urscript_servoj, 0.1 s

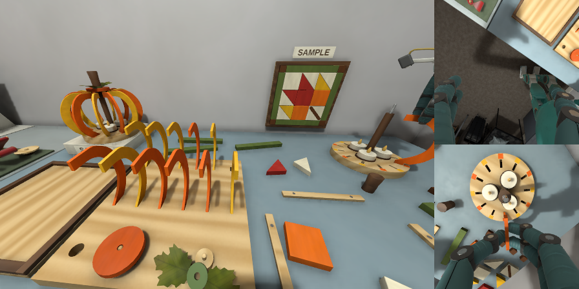R joints 90 120 -102 101 102 -71 71, 279 -615 132, -4 -7 -100, 27 -96 6, 0, tips 0 -8 145, 12 8 146, -12 9 146. L joints 107 110 -70 124 -61 101 -49, 299 371 316, 0 0 -100, 0 -100 0, 126, tips 0 75 145, 12 -74 147, -12 -74 147. Torso joints 475. Base. Head -25 29. Camera 190 -39 235, 79 -37 -48, -43 -90 0
servoj([1.5785, 2.0944, -1.7800, 1.7610, 1.7776, -1.2442, 1.2329]) # right
rq_move(255) # right
set_thumb([0.000, -0.008, 0.145]) # right
set_index([0.012, 0.008, 0.146]) # right
set_middle([-0.012, 0.009, 0.146]) # right
servoj([1.8666, 1.9224, -1.2287, 2.1612, -1.0639, 1.7678, -0.8552]) # left
rq_move(0) # left
set_thumb([0.000, 0.075, 0.145]) # left
set_index([0.012, -0.074, 0.147]) # left
set_middle([-0.012, -0.074, 0.147]) # left
set_torso([0.475])
set_base([0.000, 0.000, 0.0000])
set_head([-0.4408, 0.4989])

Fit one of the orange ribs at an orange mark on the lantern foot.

servoj([1.5673, 2.0867, -1.7910, 1.7614, 1.7761, -1.2214, 1.2356]) # right
set_thumb([0.000, 0.008, 0.137]) # right
set_index([0.012, -0.004, 0.141]) # right
set_middle([-0.012, -0.004, 0.141]) # right
